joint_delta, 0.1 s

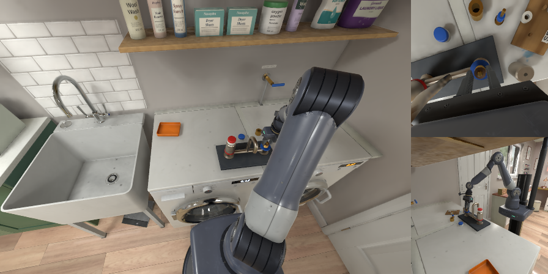R joints 36 40 88 9 42 -40, 475 -267 100, 20 -1 -98, -4 -100 0, 31. Torso joints 548. Camera 19 139 722, 66 -11 -75, -17 -99 0

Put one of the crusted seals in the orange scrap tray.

R500500501500499499482
